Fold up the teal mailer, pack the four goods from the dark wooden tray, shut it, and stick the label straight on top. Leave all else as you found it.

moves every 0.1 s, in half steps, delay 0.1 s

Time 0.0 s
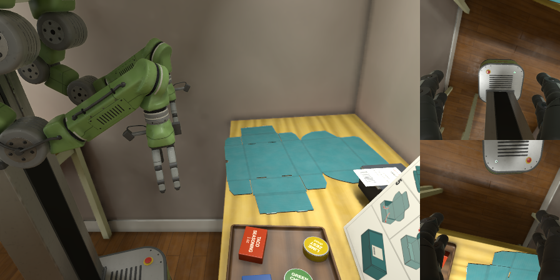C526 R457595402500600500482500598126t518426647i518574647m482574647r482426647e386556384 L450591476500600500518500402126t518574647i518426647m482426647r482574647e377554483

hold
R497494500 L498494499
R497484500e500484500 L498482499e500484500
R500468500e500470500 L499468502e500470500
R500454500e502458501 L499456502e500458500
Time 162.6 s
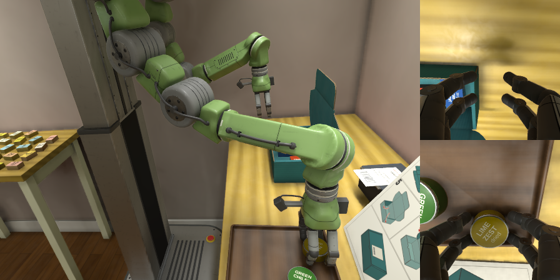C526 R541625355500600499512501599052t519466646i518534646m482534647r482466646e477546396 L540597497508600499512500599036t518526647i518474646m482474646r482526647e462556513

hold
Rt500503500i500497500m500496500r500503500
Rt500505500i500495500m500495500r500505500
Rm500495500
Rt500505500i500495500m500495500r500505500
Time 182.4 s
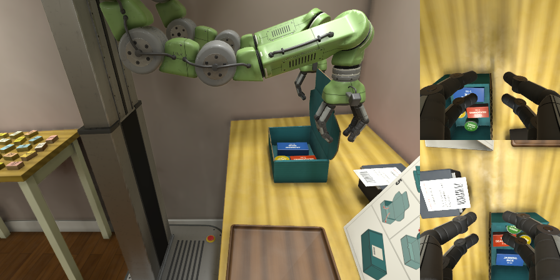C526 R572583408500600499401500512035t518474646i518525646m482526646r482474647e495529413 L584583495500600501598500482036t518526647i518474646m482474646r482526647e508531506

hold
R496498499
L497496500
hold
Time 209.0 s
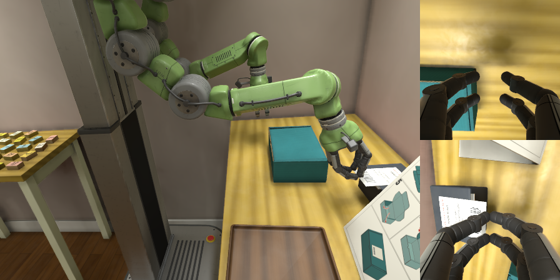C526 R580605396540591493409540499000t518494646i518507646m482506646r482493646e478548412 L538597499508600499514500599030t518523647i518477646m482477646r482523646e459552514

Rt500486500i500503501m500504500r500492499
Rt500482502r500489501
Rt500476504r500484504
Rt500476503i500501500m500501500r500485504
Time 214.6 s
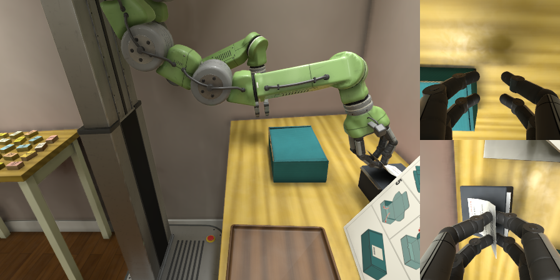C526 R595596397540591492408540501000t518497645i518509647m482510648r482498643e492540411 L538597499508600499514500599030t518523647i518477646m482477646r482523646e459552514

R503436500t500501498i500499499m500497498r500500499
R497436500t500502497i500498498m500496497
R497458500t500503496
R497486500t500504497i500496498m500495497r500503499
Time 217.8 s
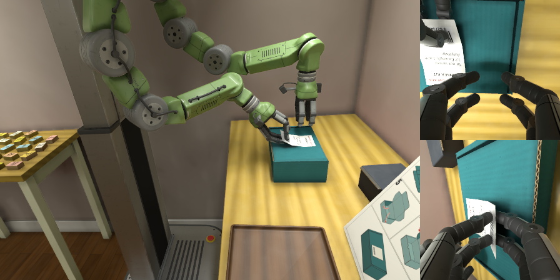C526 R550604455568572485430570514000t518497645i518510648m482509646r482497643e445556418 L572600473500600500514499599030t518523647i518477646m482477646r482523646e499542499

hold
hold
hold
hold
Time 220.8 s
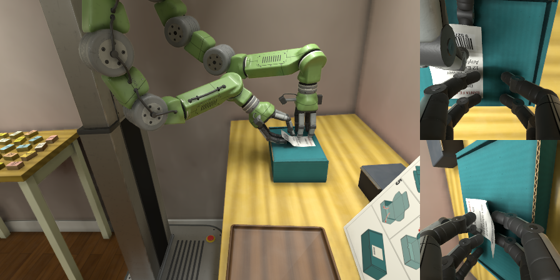C526 R550604455568572485430570514022t518472646i518510648m482511647r482481646e446556418 L569606465499600504514496599028t518523647i518479646m482480646r482523646e500542494

Rm500494498r500490501 Lm500489504
Rr500492500 Li500493502
Li500492502m500488503
Rm500499500r500498500
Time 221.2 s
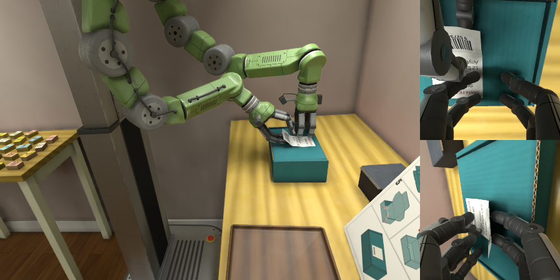C526 R550604455568572485430570514023t518471647i518510648m482507646r482470646e446556418 L569606465499600504514496599029t518523647i518478647m482479646r482523646e500542494

Rm500501500
R497498500m500503501 Lm500487504
R490498502m500504501 Li500492502
R486500501m500504501 Lm500487504
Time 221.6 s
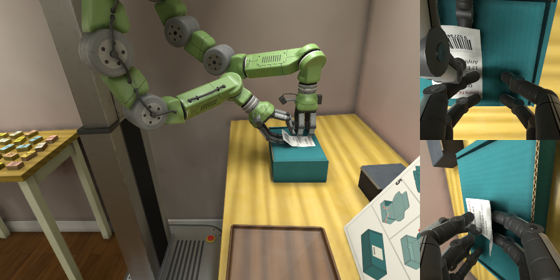C526 R550604455568572485430570514023t518471647i518510648m482510647r482468646e446556418 L569606465499600504514496599029t518523647i518478647m482479646r482523646e500542494

R483500501m500501499
R482498503m500499498 Lm500486504
R479498503m500498497
R476498503m500497497
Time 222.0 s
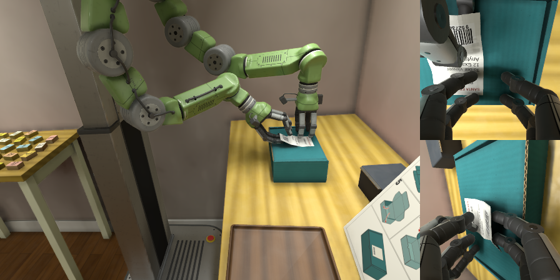C526 R547604455568571485430570514023t518471647i518510648m482511647r482468646e444556417 L569606464499600504514496599033t518523647i518474648m482476647r482523646e500541494

R476498503t500499500m500499500r500499500 Li500497500
R476498503t500498500i500501499m500501501 Li500499500m500489503
R476498503t500497500
R480500502 Li500501500
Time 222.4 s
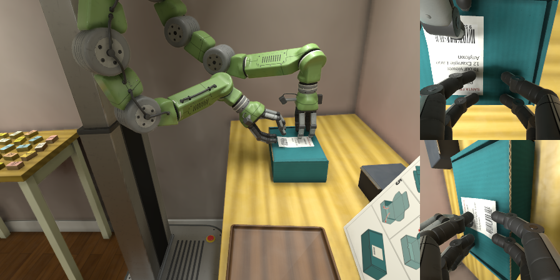C526 R541603456568571485430570514025t518469647i518510647m482510646r482468646e442556415 L569606465499600504514496599035t518523647i518472648m482476647r482523646e500542494

R490500499i500501500 Li500502500m500490503
Rm500501500 Li500503500
Li500504499
Li500504499
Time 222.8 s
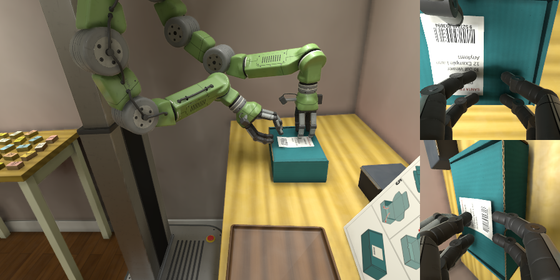C526 R539603456568572485430570514027t518468647i518511647m482511646r482468646e440556414 L569606464499600504513496599034t518523647i518473648m482476647r482523646e500542494

Li500503499m500490503
hold
R502502501 Lm500491503
hold
hold
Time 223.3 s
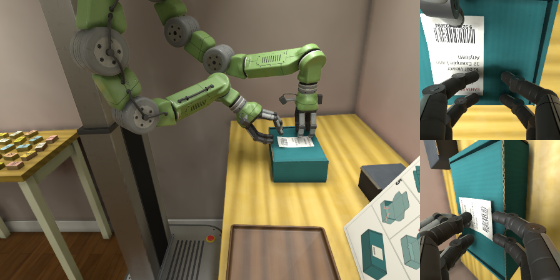C526 R540604456568572485430570514027t518468647i518511647m482511646r482468646e440556414 L569606464499600504514496599030t518523647i518477647m482476647r482523646e500542494

hold
R501486480501500508500 L493508505
R501474462501500517500 L492498504
R500470453503500518500 L492488504m500492502
R498470449505502519500 L493482499m500494501
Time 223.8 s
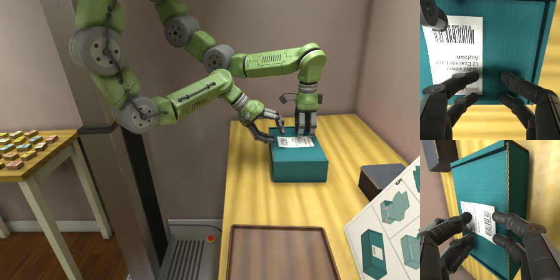C526 R540601452564576485426565514027t518468647i518511647m482511646r482468646e440556413 L569606465499600505513496599030t518523647i518477647m482474648r482523646e500542494

R496476426510512522500 L495486488500500500500m500502499
R497480404516522524500 L492496475497500500500m500507498
R498486391519528527500 L493500471497500500500m500508498
R499486389519528527500 L493502471497500500500
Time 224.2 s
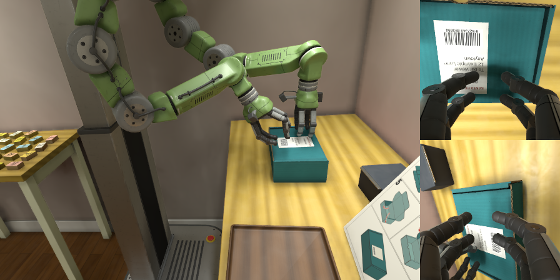C526 R539597436549586488418551526027t518468647i518511647m482511646r482468646e438554414 L568604462498600504513496599030t518523647i518477647m482471648r482523646e500541493

R499486389519528527500 L494502469496500499500m500503499
R499486392519528527500 L495502472496500499500
R498488409515524523500 L492506478496500499500
R498492433510518519500 L490512484
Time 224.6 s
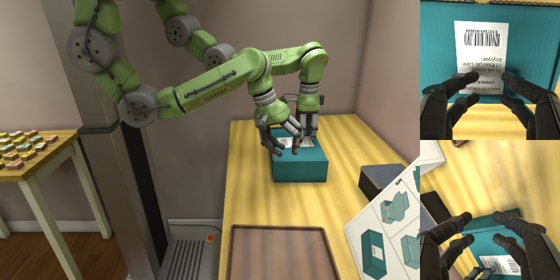C526 R539594413529595495417528549027t518467647i518511647m482511646r482468646e445552417 L567604456498600502513498599030t518523647i518477647m482477647r482523646e500541491

R498496465504510511500 L491518492
R497498487 L491520498
L492504504
L491492505
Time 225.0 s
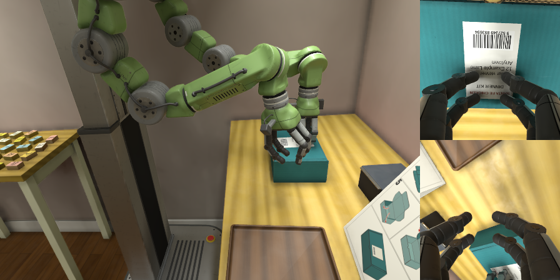C526 R538593403521598498420518557027t518467647i518511647m482511646r482468646e451550415 L566607453499600501514499599030t518523647i518477647m482478646r482524646e499541490

R502500501 L482486506
L465486507
L455498507
L458508506
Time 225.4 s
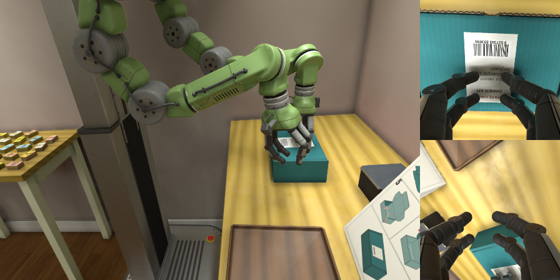C526 R539593403521598497420519557027t518467647i518511647m482511646r482468646e451550415 L562605454499600501514500599030t518523647i518477647m482477646r482523646e495543492

L471518504
L485522503
L496506502
L497494503
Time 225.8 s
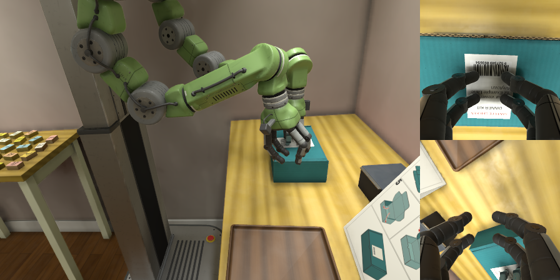C526 R538593403521598497420519556027t518467647i518511647m482511646r482468646e451550415 L556607454499600500513500599030t518523647i518477647m482478646r482524646e490546494

L492488504r500499501
L483484504
L478496505
L478510505
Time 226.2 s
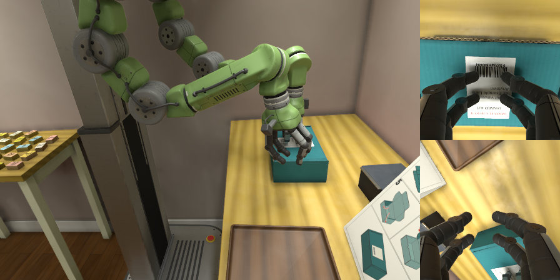C526 R539593403521598497420519557027t518467647i518511647m482511646r482468646e451550415 L554605455499600501513500599030t518523647i518477647m482477647r482523647e488547495

L482520503
L489520501
L496504502
L497488503
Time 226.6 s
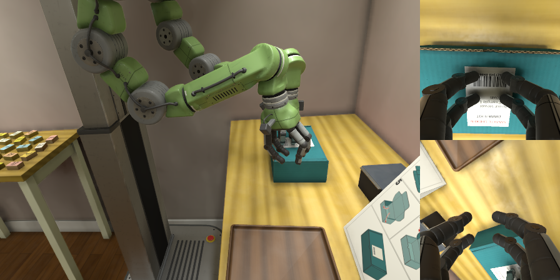C526 R538593404521598497420519556027t518467647i518511647m482511646r482468646e451550415 L551607455500600501513499599030t518523647i518477647m482477646r482523646e486548495

L502468507499500502500r500501500
L501454514498500499500
L495458543499500492500
L492466572499500486500
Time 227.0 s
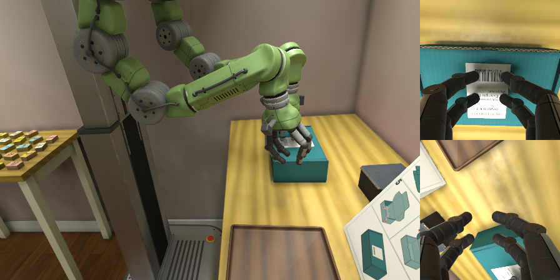C526 R539593403521598497420519557027t518467647i518511647m482511646r482468646e451550415 L552602456499600500514500599030t518523647i518477647m482477647r482523647e486548496

L489474590497500485500
L490478599499500483500
L493478601499500483500
L493478601500500482500
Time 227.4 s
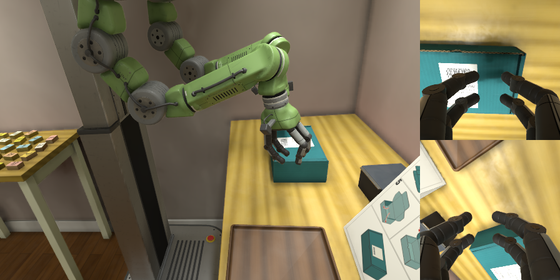C526 R538593404521598497420519556027t518467647i518511647m482511646r482468646e451550415 L550595474511599498514500599030t518523647i518477647m482477647r482523647e475551506

L490480602498500480500
L491482594499500483500
L494488557501498490500
L496494520
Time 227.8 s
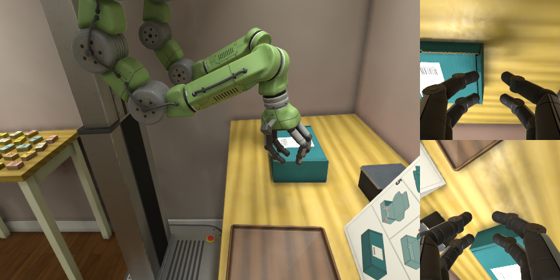C526 R539593404521598497420519556027t518467647i518511647m482511646r482468646e451550415 L549591495524597496514501599030t518523647i518477647m482477647r482523647e462553513

L499500502501500498500
L501500498
hold
hold
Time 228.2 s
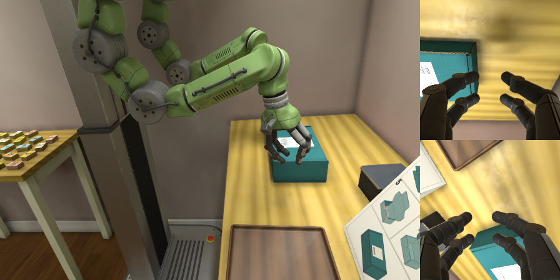C526 R539593403521598497420519556027t518467647i518511647m482511646r482468646e451550415 L549590498526597496514500599030t518523647i518477647m482477647r482523647e460553514

hold
R496496502
hold
R497498500
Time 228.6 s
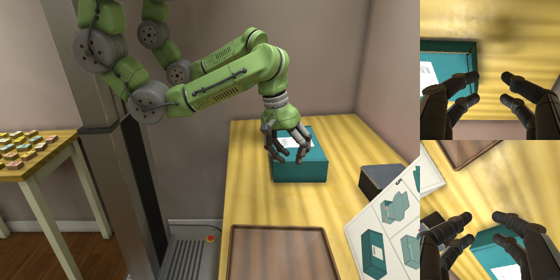C526 R538593404521598497420519557027t518467647i518511647m482511646r482468646e451550415 L549590498526596496514500599030t518523647i518477647m482477647r482523647e460553514

hold
hold
hold
hold
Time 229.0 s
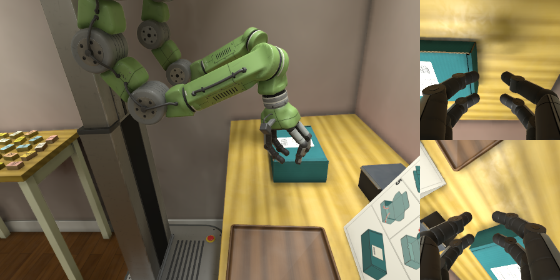C526 R538593404521598497420519557027t518467647i518511647m482511646r482468646e451550415 L549590498526597497513500599030t518523647i518477647m482477647r482523647e460553514

hold
hold
hold
hold
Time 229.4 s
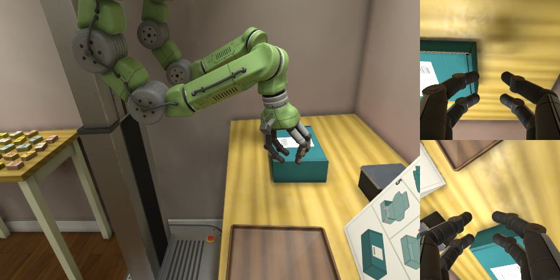C526 R538593404521598497420519556027t518467647i518511647m482511646r482468646e451550415 L549590498526597497513500599030t518523647i518477647m482477647r482523647e460553514

done
